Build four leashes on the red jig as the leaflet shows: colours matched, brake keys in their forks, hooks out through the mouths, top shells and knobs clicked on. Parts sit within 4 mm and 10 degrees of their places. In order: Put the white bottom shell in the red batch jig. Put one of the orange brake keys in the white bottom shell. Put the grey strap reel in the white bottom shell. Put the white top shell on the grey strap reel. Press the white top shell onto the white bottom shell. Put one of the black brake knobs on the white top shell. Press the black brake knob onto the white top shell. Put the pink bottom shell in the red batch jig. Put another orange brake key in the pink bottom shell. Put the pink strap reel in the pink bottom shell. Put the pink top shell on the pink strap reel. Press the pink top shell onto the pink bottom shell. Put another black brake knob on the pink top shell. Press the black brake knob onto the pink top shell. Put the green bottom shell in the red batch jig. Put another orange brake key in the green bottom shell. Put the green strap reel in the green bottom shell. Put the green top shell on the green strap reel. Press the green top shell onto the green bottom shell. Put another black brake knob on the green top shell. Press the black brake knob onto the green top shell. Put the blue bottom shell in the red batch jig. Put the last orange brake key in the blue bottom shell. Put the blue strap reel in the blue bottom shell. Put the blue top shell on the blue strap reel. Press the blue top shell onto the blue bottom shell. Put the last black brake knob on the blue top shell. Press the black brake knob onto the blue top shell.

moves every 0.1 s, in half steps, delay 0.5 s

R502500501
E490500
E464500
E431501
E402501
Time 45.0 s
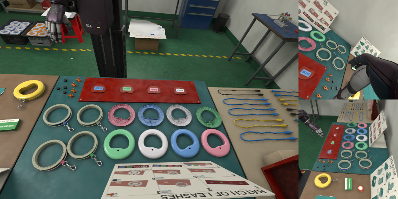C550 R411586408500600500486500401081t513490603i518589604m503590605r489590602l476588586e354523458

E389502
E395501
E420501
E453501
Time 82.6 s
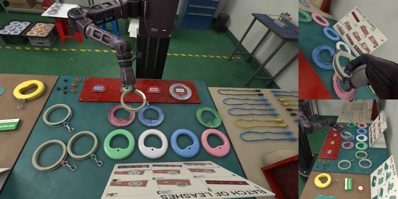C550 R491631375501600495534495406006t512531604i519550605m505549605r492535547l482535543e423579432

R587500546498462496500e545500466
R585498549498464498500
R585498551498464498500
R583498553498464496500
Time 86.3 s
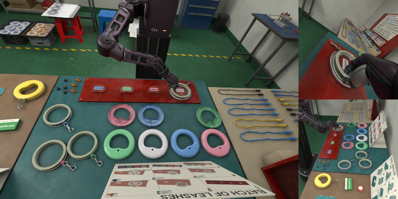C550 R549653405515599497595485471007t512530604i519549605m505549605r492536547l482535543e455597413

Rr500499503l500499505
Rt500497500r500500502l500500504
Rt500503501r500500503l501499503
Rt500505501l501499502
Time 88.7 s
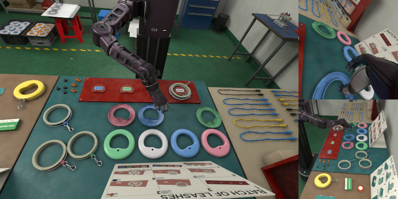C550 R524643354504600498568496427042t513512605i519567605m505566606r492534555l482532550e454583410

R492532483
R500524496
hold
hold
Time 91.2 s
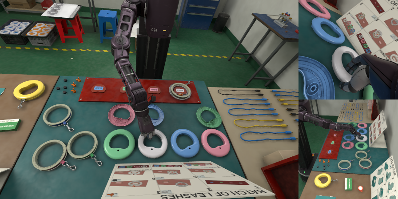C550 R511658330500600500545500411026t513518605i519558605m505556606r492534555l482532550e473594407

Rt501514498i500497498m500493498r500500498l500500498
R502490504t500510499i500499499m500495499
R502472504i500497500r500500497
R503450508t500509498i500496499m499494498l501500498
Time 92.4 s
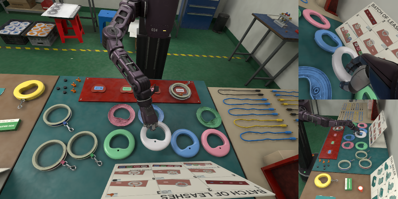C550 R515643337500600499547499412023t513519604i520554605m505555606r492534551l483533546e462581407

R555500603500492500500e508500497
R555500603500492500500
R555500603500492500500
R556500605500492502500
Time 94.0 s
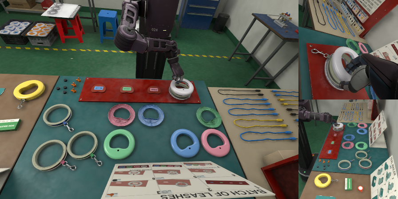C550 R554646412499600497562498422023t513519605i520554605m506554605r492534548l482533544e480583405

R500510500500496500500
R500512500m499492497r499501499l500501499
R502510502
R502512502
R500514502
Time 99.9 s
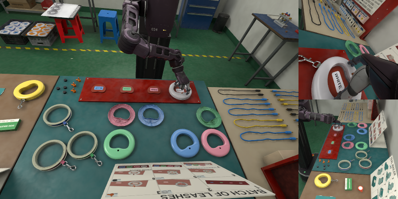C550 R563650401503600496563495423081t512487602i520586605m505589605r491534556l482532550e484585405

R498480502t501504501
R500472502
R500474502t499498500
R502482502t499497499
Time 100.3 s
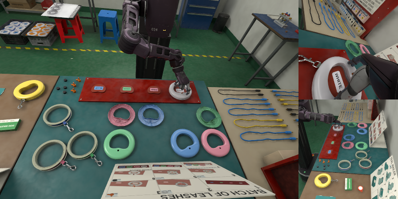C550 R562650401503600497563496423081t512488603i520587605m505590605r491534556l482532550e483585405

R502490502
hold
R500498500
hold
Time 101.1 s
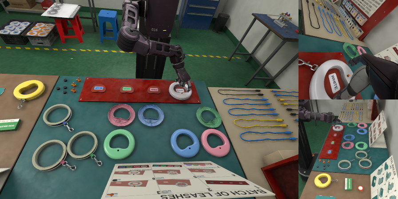C550 R562644401503600496563494423081t513490603i520587605m506590605r491534556l482532550e482582404

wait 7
R486496497500502500500t500511501i500493500m500493500e488490499
R467492493500504500500t500517501i500488500m500488500e468484499
R445492489500508500500t500516501m500488500e452488502
R426496483502514500500t500514500i500489500m500488500e432490506
R410500478502516502500t500512500i500487500m500488500
R399500475500518502500t500506500i500488500m500488500
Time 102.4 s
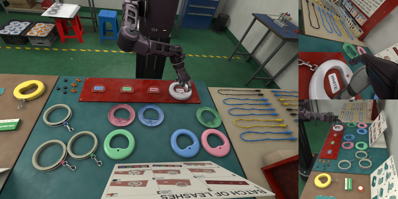C550 R562644401503600495563494423081t513490603i520588605m506590605r491534556l482532550e482582404

R395500475500518502500t500505500i500495500m500490500
R394500477502518502500t500503500i500497500m500495500e405484533
R394500479502518502500t500501500i500499500m499500500e411482538
R396498481500518502500t500505499i500495499m500498499r500500498l501501499e412490546
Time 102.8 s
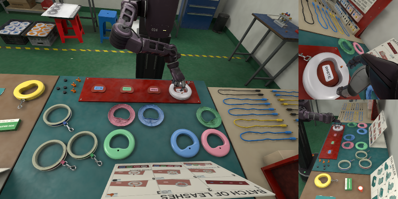C550 R548643397503600496557495418053t513509604i520573605m506575605r491534556l482532550e467579406

R394498481500518500500t500501500i500499500m500498500r500500499l501500500e414490554
R392500484500520500500t500505500i500498500m500496500r500500499l500500499
R394500485502518502500t500501500i500500501m500500501r500500501l500500501
R394498485502518502500t500499500i500501500
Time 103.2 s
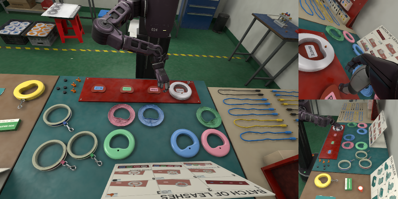C550 R528643393502600496547496412037t513515604i520564605m506564605r491534556l482532550e452578410

R392500488500518502500m500501500e436490570
R393500490500518502500e442490571
R393498492500520502500e450494571
R391500494502520500500e454496570
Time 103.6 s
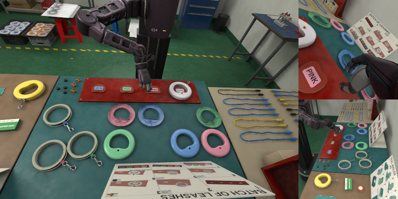C550 R502643388502600496533496406031t513518604i520562605m505562605r491534555l482533549e429575425

R393500494502518500500
R393500496500518502500
R391500498500518502500
R390498500502520500500
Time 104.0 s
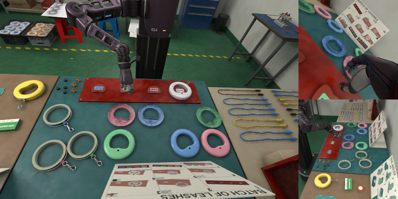C550 R482643385501600497522497403033t513517604i520563605m505563605r491534556l482533550e419574437

R392498500502520500500
R392498502500518502500
R392498504500518502500
R392500506500518502500
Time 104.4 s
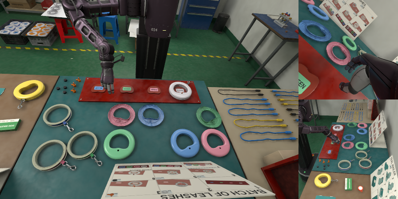C550 R458643384501600498509498400034t513517604i520563605m505563605r491534556l482533550e411573452

R392500506502518500500
R392500508502518500500
R396506509500518502500
R406514508500516502500
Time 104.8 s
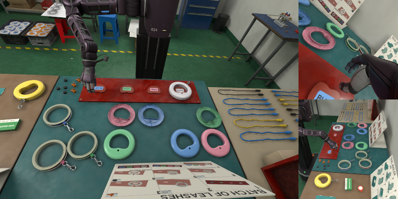C550 R434643384501600499495499400034t513517604i520563605m505563605r491534556l482533550e407575464

R428526506500514502500
R452538504500510502500
R476536502
R492530503
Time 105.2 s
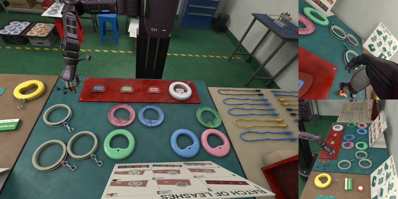C550 R410643385501600500481500402034t513517604i520563605m505563605r491534556l482533550e406576471

R500516502500500500500
hold
hold
hold
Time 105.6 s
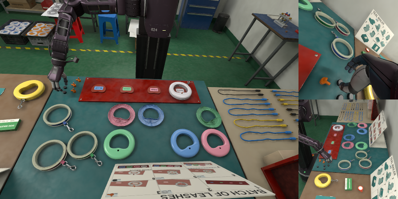C550 R394649387500600500472500404034t513517604i520563605m505563605r491534556l482533550e406576469

R502504502
R502510504
R502518502
R502522502500502502500
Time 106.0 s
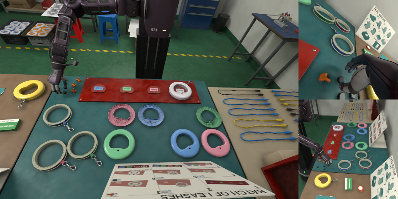C550 R393653387500600500471500404034t513517604i520563605m505563605r491534556l482533550e406577468

R502518500
R502512500500500500500
hold
hold
R502500502
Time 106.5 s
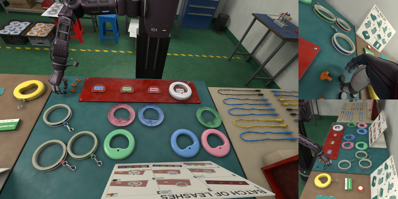C550 R393655387500600500471500404034t513517604i520563605m505563605r491534556l482533550e406577467

hold
Rt500505500i500495500m500494500
Rt500511500i500489500m500488500
R502500502i500489500m500488500
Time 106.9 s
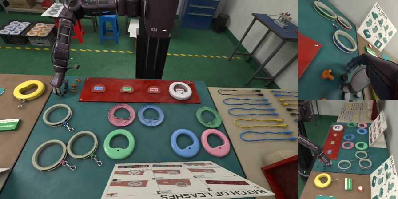C550 R393658387500600500471500404034t513517604i520563605m505563605r491534556l482533550e407577465

Rt500509500m500495500
R502496502t500502500i500495500m500496500
R504482502i500499500m500498499
R506466501t500503498i499498499m500496498r500500498l500500498
R516448499500498500500t501504498
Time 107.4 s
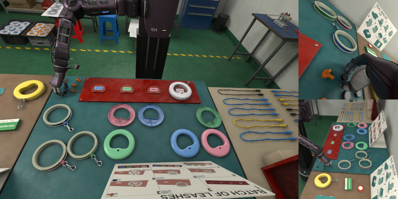C550 R392658387500600500471500404020t513523604i520556605m505555606r491534556l482533550e407577465

R532436497500496500500t501506498i500497499m500496499r500500497
R562444492500492500500t500505499m500497500l501500498
R589460488500488500500r500500498
R605480485500484500500t500506499r500500498l501500498
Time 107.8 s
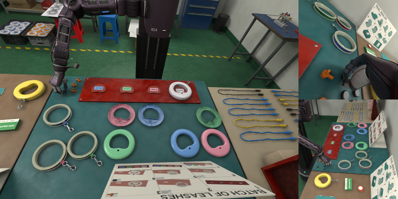C550 R393656387500600500471500404014t512525605i520552606m505551605r491534556l482533550e407577466

R609494484500484500500
R609500486502484500500t501506499m500497499r500501498
R607500488502484500500l500501499
R612500490500484498500
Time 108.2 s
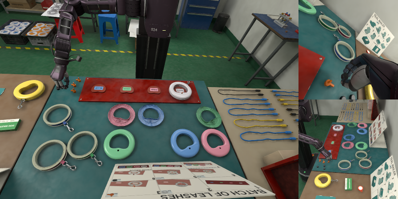C550 R402645386500600500475500403012t513526604i520551605m506550605r491534553l482533548e406576471

R612500492500484498500e510496451
R610498494500484500500
R608498494500484500500
R608500498500484498500
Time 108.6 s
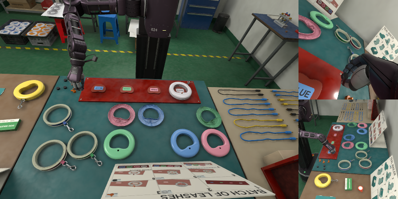C550 R427643383499600500488500401012t513526604i520551605m506550606r492534551l482533546e407576465

R610500498500484498500
R610500500500484500500e536500430
R609500502500482500500e542500430
R609498502500482500500e546502432
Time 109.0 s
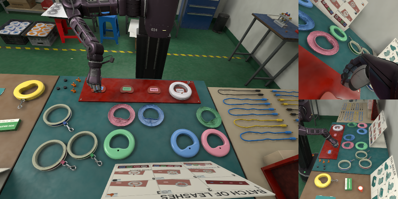C550 R450643381500600500500500400012t513526604i520551605m506550606r492534550l482534545e410575454

R609500504500484500500e552506431
R609500506500484500500e558508433
R609498508500484500500e563508436
R609498510500484498500e569510440
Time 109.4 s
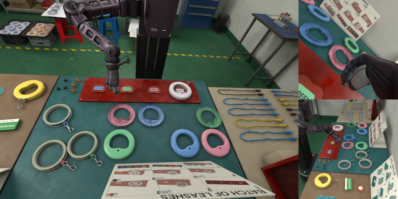C550 R471643381500600500510500401012t513526604i520551605m506550606r492534550l482534545e415576443

R610500512500484498500e573510443
R608500514500484500500e578508447
R608498514500484500500e582510452
R608498516500484500500e583510458
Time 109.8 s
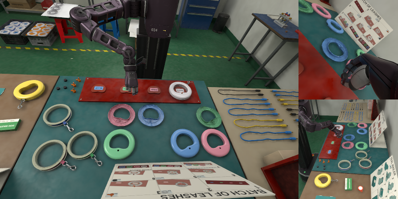C550 R497643382500600500524500403012t513526604i520551605m506550606r492534550l482534545e430577425

R608498518500484498500e585510464
R606500519498484500500e590510470
R606498521498484500500e594508475
R602498521500484498500e589504482
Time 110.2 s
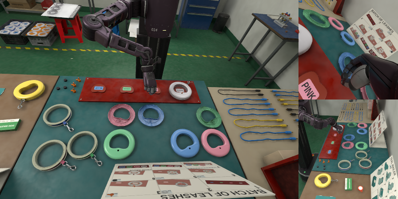C550 R517643385500600500534500406012t513526604i520551605m506550606r492534550l482534545e442578415

R596500521500486498500
R582498519500488500500
R564500516500490500500
R539508511
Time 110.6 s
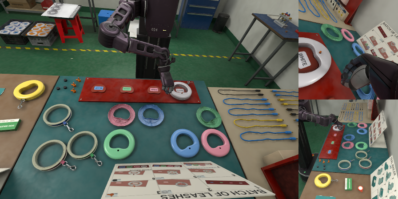C550 R543643389500600500546500411012t513526604i520551605m506550606r492534550l482534545e466581406

R516514505
R504510502
hold
hold
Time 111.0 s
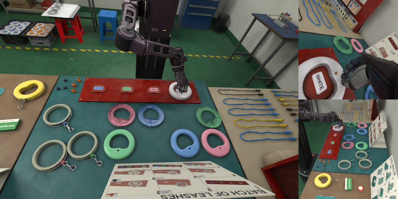C550 R560643392500600500554501416012t513526604i520551605m506550606r492534550l482534545e482582404

R500500502
hold
R500502502
hold
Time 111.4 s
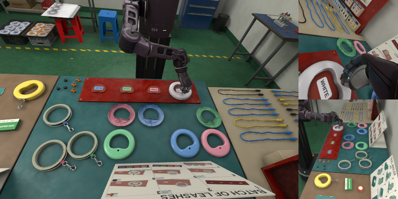C550 R562645393500600500554500416012t513526604i520551605m506550606r492534550l482534545e484584405

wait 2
R500504500498500504500
R498508500497500506500
R500508500
R500506500
R500506502
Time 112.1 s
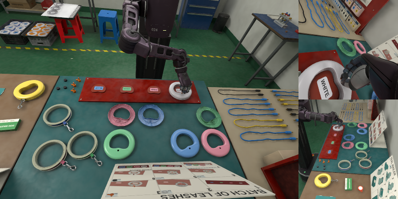C550 R562646393500600500554500416012t513526604i520551605m506550606r492534550l482534545e484584405

R500508502
R502508502
R502506502
hold
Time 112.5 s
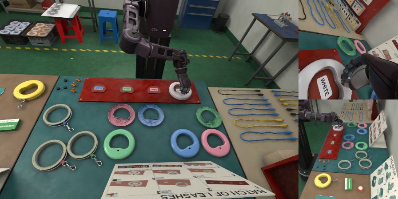C550 R562647392497600499554500416012t513526604i520551605m506550606r492534550l482534545e485584405

hold
hold
Rt501503499i499498500m500498499
Rt500501500i500499500m500499500
